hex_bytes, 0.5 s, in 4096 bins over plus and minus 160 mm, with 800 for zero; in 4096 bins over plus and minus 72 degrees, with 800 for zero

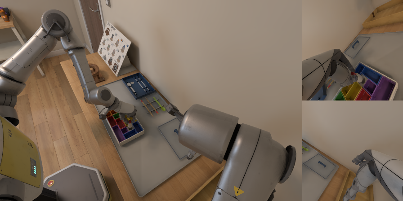R 184 414 190, 0 100 0, 84 0 54, 104, tips 9 -10 133, 25 112 135, 7 113 135, -11 113 131. L -78 696 436, 4 100 0, -99 4 -11, 1, tips 17 -38 134, 17 -62 135, 7 -49 67, -11 -47 59. Base. Camera 802, 4 76 65, 100 -6 0

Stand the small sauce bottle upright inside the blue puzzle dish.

80080080080080080000080080080080080080080080080080080080080F80693180880B800FFF800800800800800800800800800800800800800800800
